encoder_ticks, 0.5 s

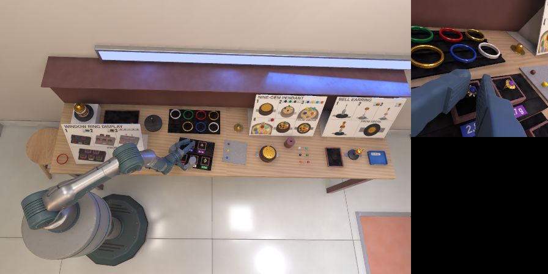R joints 53 75 92 159 54 2, 534 -555 70, 75 -52 -40, -55 -83 5, 14. Torso joints 312. Base. Camera -13 -637 1630, 36 0 -93, 11 -99 4
2655,2897,3092,3854,2658,2071,14,312,0,0,2048

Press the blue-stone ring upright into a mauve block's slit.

2655,2901,3087,3854,2655,2072,10,312,0,0,2048
